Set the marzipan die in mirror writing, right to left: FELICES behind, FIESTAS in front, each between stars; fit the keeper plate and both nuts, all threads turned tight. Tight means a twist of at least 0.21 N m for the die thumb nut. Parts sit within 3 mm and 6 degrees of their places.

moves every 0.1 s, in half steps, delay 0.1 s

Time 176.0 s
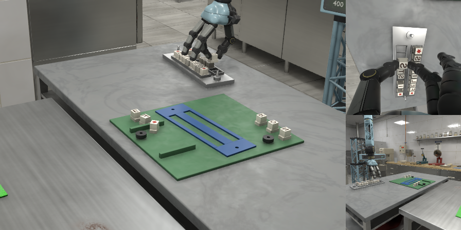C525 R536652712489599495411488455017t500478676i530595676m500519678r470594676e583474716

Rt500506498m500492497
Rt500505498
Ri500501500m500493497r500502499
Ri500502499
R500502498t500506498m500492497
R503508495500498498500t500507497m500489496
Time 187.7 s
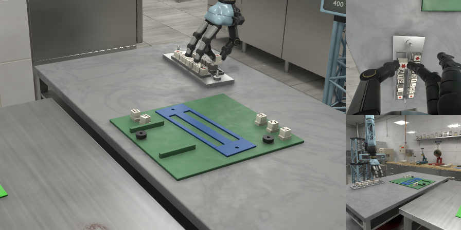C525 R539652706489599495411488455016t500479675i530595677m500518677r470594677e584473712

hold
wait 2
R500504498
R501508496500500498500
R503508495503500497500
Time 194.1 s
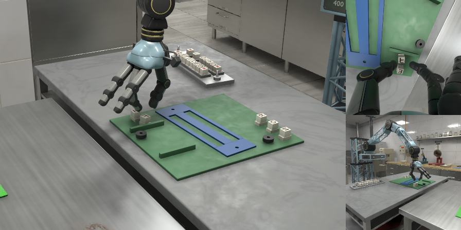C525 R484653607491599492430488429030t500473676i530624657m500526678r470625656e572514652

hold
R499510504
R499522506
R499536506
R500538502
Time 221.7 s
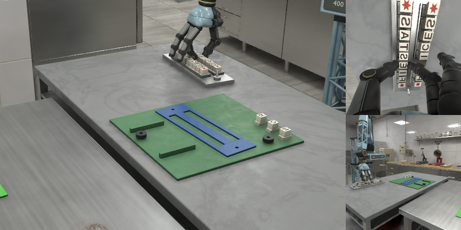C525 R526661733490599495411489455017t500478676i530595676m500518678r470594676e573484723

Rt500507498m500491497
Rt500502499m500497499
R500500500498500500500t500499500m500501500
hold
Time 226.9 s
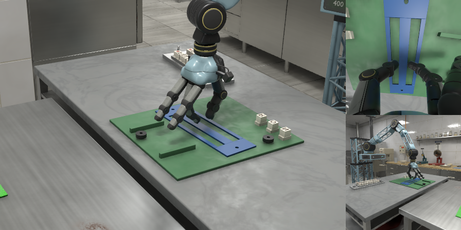C525 R523661603501600501419501441019t500477676i530625657m500520677r470624657e596508632

Rt500506498i500498502m500492498r500497503
R500502502t500496502i500502498m500507503r500503497
Rt500497502m500506503
Rt500496502
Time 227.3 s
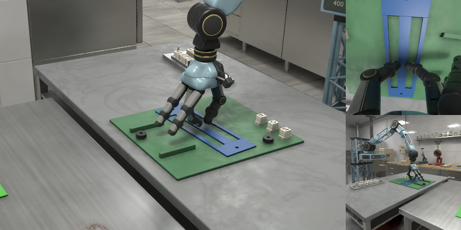C525 R523663603500600501419501441011t500481674i530624658m500515676r470622659e595509632

R500500500i500503497r500505496
R500504500m500501500r500505496
R500508500
R500510500
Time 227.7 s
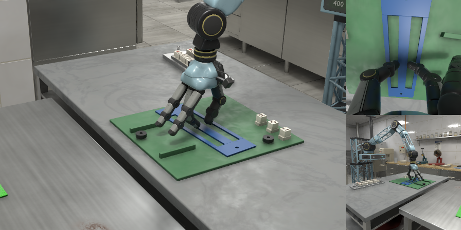C525 R523664603500600501419501441018t500478676i530622659m500520678r470623659e595510632

R500510500
R500510500
R500500500
hold
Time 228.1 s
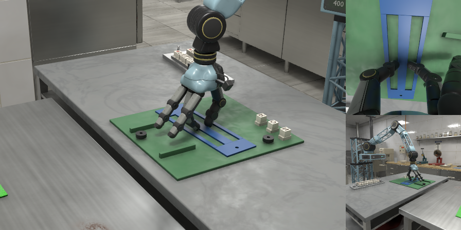C525 R523665603501600501419501441018t500478676i530622659m500520678r470625657e595510631

hold
hold
hold
hold
Ri500502498m500499500
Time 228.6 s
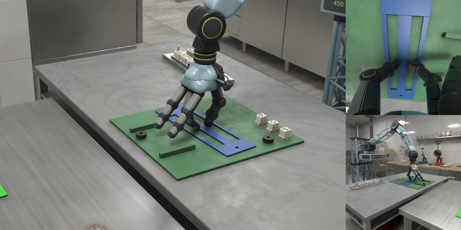C525 R523665603500600501419501441018t500478676i530622659m500519678r470625657e595510631

Rm500496500
R500502500
Rm500496500
Rt500502499m500498499
Rt500505498i500501499m500493497r500498502
Ri500499501r500496504
Rt500505499i500498502r500495504
Rr500495504
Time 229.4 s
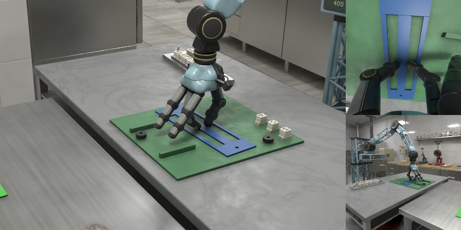C525 R523665603500600501419501441011t500480675i530620661m500515677r470622659e595510631

Ri500498502m500495499r500496503
Rt500503499i500497502m500494498r500493505
Rt500504499i500496503m500493498r500492506
R502502500t500504498i500497502m500492497r500492506
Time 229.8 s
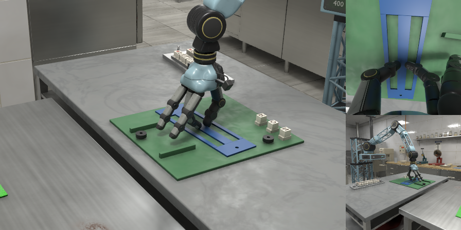C525 R523665603500600501419501441007t500483674i530614666m500513676r470614665e595510631

R501494502t500504499i500499501m500491497r500492505
R501484502t500504498m500491496
R498466500t500505498i500500499m500490496r500495503
R495450495500502500500t500507497i500499501m500489495r500494504
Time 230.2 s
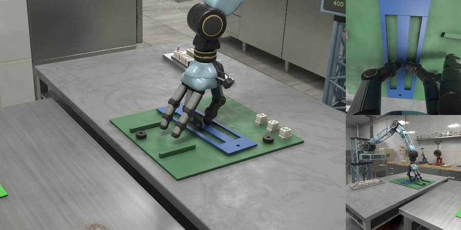C525 R523662603501600501419501441005t500483674i530611668m500511676r470606671e596508632

R479444478500510500500i500498501r500493504
R461452459500520498500
R444472443500532498500i500501499
R436492434500538498500r500497501
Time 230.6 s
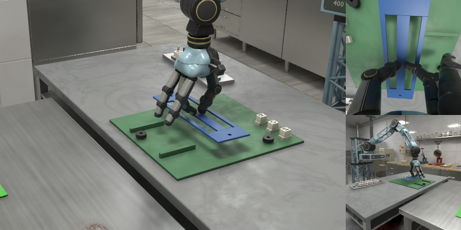C525 R515652596501600501411502453005t500483674i530605672m500511676r470599674e596510631

R440506437498534500500i500503498r500497501
R447516447498528500500r500497501
R465524466498516500500
R482530483500506502500
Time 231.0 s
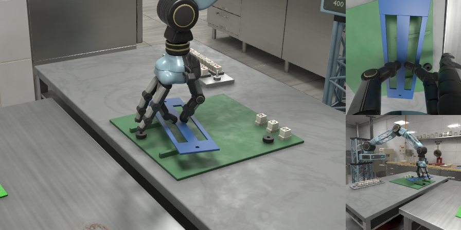C525 R504655585503600501404503472005t500483674i530604673m500511676r470596676e591524626

R491524494
R496512499r500499501
R500504502
hold
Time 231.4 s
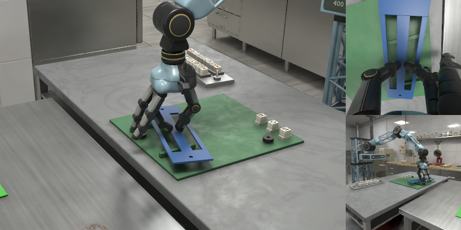C525 R503659584502600501404502473005t500483674i530604673m500511676r470595676e590527626

hold
R500500500
hold
R500504500
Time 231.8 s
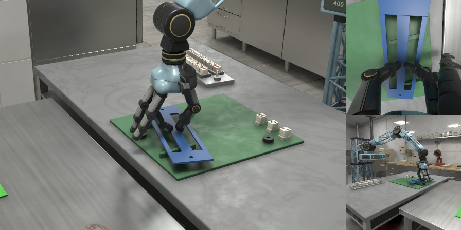C525 R503659584502600501404502473005t500483674i530604673m500511676r470595677e590527626

R500508500
R500510500
R500510500
R500510500e501508496
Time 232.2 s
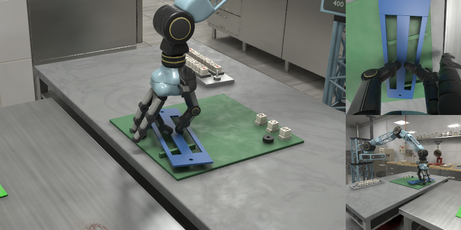C525 R503661584502600501404502473005t500483674i530604673m500511676r470595677e589529625

R500510500e501510494
R500498500e500498502
hold
hold
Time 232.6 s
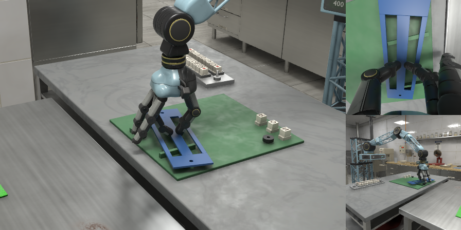C525 R503661584502600501404502473005t500483674i530604673m500511676r470595677e589529625

hold
hold
hold
R500500500i500505496r500501499
Rt500502499i500510493m500496498r500510494
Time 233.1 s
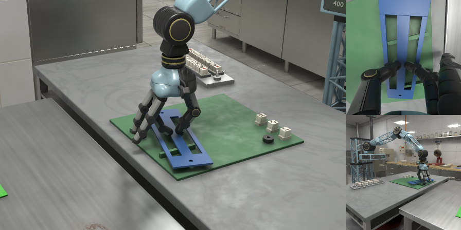C525 R503661584502600501404502473005t500483674i530604673m500511676r470595677e589529625

Rt500496501i500518487m500506501r500521487
Rt500493502i500516488m500511502r500522486
Rt500492502m500512502r500517489
Rt500492502i500505496m500508502r500511492
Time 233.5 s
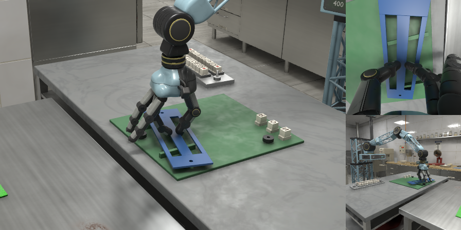C525 R503661584502600501404502473014t500480675i530617664m500518677r470615665e589529625

Rt500493502i500505496m500503501r500508494
Rt500495501i500505496
Ri500505495
Rt500501500
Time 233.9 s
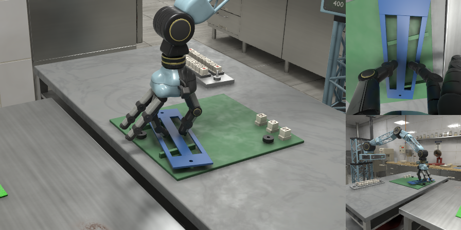C525 R503661584502600501404502473027t500473677i530622660m500523678r470625657e589529625

Rt500503499
R500498500
R500496500
R500490500
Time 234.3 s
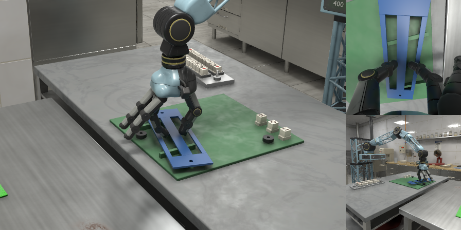C525 R503661584502600501404502473025t500474676i530624657m500523678r470625657e589529625

R500482500
R501472496
R504470491
R507476479
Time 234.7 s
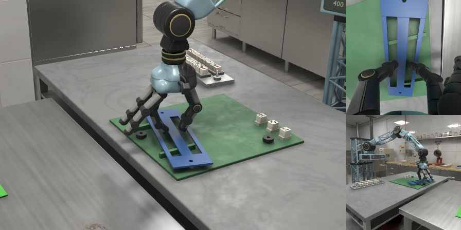C525 R503657583502600501404502473025t500475676i530624657m500523678r470625657e591526626

R509484473
R506492475
R504498484
R502500492
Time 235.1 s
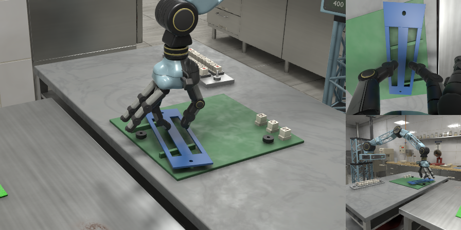C525 R505654578502600501404502473025t500475676i530624657m500523678r470625657e592526624

hold
hold
hold
Rt500499500m500501500r500499500
Rt500487505i500494506m500513504r500494506
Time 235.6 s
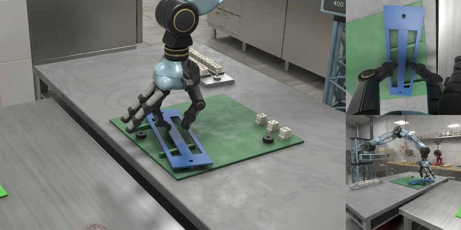C525 R505654577502600501404502473025t500475676i530624657m500523678r470624657e592527624

Rt500463507i500483513m500531505r500484512
Rt500448503i500472518m500550503r500473517
Rt500445497i500475516m500547499r500473516
Rt500462494i500486507m500536495r500480510
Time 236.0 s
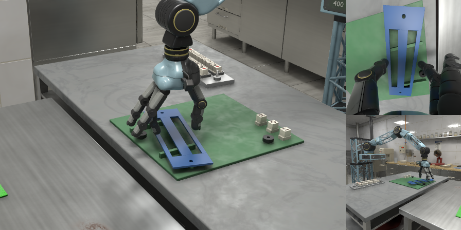C525 R505654577502600501404502473114t500430682i530600675m500568684r470600674e592527624

Ri500491504m500523495
Rt500488496i500494502
Rm500506498
Rt500499498i500496500m500498499r500497500
